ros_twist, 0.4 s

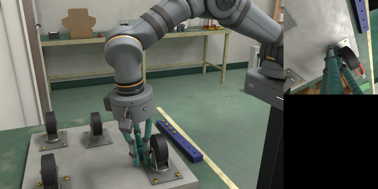R 605 126 826, -12 -4 -99, -94 -31 13, 15. Base. Camera 754 651 1215, -26 -90 -36, -96 29 -2

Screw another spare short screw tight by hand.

twist: {linear: {x: 0.001, y: -0.002, z: 0.002}, angular: {x: 0.00, y: 0.00, z: -0.12}}
gripper: {position: 0.000}
cmd_vel: {linear: {x: 0.000, y: 0.000}, angular: {z: 0.000}}
